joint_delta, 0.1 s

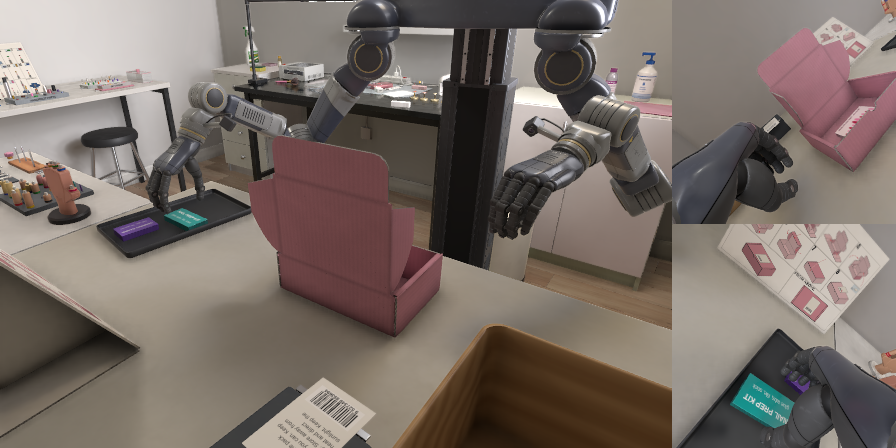R joints 71 42 -42 91 38 -84 -9, 486 -472 838, 0 0 -100, 99 -16 0, 71, tips 15 4 124, 21 89 125, 3 89 125, -13 90 121, -27 90 109. L joints 94 38 -82 129 57 -63 -9, 437 204 914, 38 -19 -91, -80 42 -42, 15, tips 15 -32 125, 21 -62 126, 4 -62 125, -12 -63 121, -28 -65 109. Torso joints 492. Base. Camera 1107 312 1242, -76 -47 -45, -52 86 -2

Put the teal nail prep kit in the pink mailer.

R501492498498496507496499t500502500i500499500m500500500r500499500l500500500 Lt500500500i500500500r500500500l500500500 B500500500
